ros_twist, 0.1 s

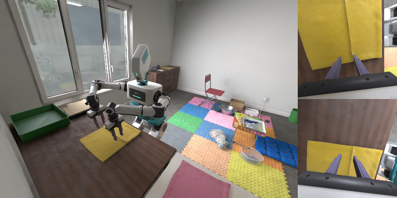R 480 -102 833, -16 0 -99, -99 -1 16, 49. L 478 124 834, -16 0 -99, -99 -1 16, 48. Base. Camera 925 735 1478, -73 -55 -41, -62 79 3

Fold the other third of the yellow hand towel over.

right_twist: {linear: {x: -0.064, y: -0.001, z: -0.066}, angular: {x: -0.04, y: -0.17, z: 0.00}}
right_gripper: {position: 0.043}
left_twist: {linear: {x: -0.061, y: 0.002, z: -0.073}, angular: {x: 0.07, y: -0.22, z: 0.00}}
left_gripper: {position: 0.043}
cmd_vel: {linear: {x: 0.000, y: 0.000}, angular: {z: 0.00}}
